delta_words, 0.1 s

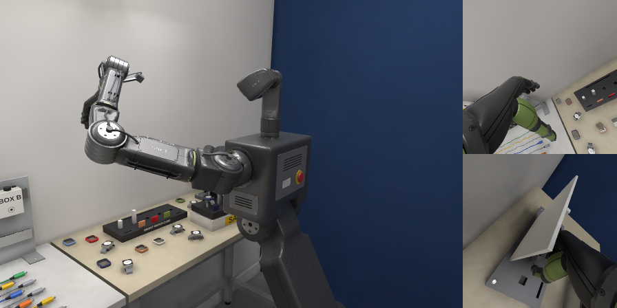R -71 608 1749, -10 99 -13, 60 16 78, 13, tips 15 27 124, 16 66 125, 7 44 74, -10 41 66, -21 39 60. L -423 195 1146, 0 100 0, 80 0 -60, 96, tips 15 12 123, 21 -106 124, 4 -106 125, -13 -107 122, -28 -104 102. Base. Camera 657, 1 23 97, 100 -3 0

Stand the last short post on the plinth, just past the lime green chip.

R right 0 close 6t500504500i500496500m500500500r500500500l500500500 B500500500
